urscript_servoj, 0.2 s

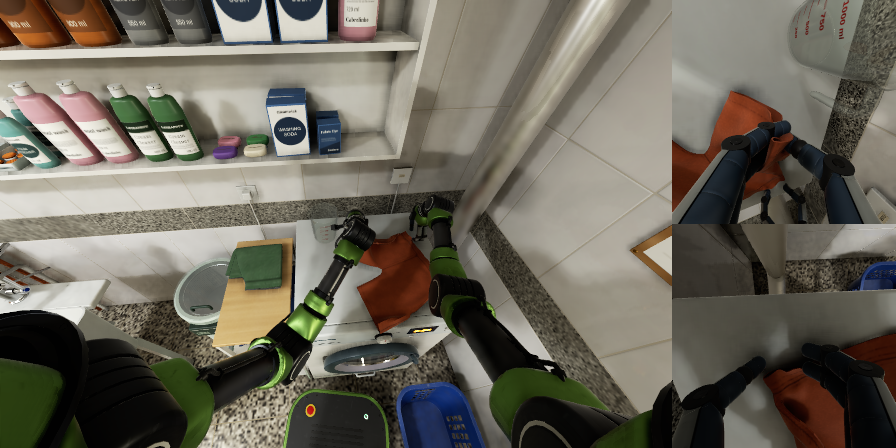R joints 7 42 50 16 -56 155, 768 -283 902, -1 0 -100, -97 -23 1, 38, tips 0 -28 145, 12 27 146, -12 27 147. L joints -29 21 93 -35 -59 -137, 673 -22 996, 41 -5 -91, 90 16 40, 0, tips 0 1 144, 12 -1 147, -12 -6 147. Torso joints 662. Base. Head 5 48. Camera 114 5 1666, 66 6 -75, 9 -100 0
servoj([0.1259, 0.7353, 0.8792, 0.2763, -0.9734, 2.7030]) # right
rq_move(177) # right
set_thumb([0.000, -0.028, 0.145]) # right
set_index([0.012, 0.027, 0.146]) # right
set_middle([-0.012, 0.027, 0.147]) # right
servoj([-0.5121, 0.3629, 1.6286, -0.6173, -1.0383, -2.3927]) # left
rq_move(255) # left
set_thumb([0.000, 0.001, 0.144]) # left
set_index([0.012, -0.001, 0.147]) # left
set_middle([-0.012, -0.006, 0.147]) # left
set_torso([0.662])
set_base([0.000, 0.000, 0.0000])
set_head([0.0857, 0.8390])

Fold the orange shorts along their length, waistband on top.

servoj([0.1219, 0.7414, 0.8919, 0.2943, -1.0011, 2.6743]) # right
rq_move(167) # right
set_thumb([0.000, -0.031, 0.145]) # right
set_index([0.012, 0.030, 0.146]) # right
set_middle([-0.012, 0.030, 0.147]) # right
set_thumb([0.000, -0.027, 0.124]) # left
set_index([0.012, 0.025, 0.131]) # left
set_middle([-0.012, 0.021, 0.131]) # left
set_base([0.000, 0.000, -0.0002])
